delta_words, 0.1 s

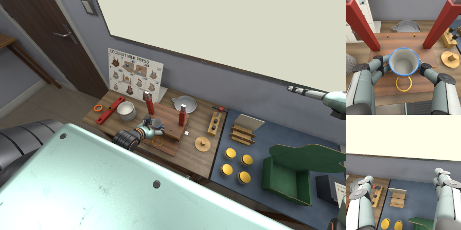R 496 356 309, 20 58 79, 97 0 -24, 126, tips 0 -75 146, 12 74 147, -12 74 147. L -86 626 322, 37 67 64, 86 0 -50, 49, tips 0 35 145, 12 -31 146, -12 -32 146. Base. Camera 798, 0 85 52, 100 0 0

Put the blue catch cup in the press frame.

R right 0i500500500m500500500 L left 2 down 6 near 7 tipaway 0 close 15t500483496i500513497m500514497 B500500500
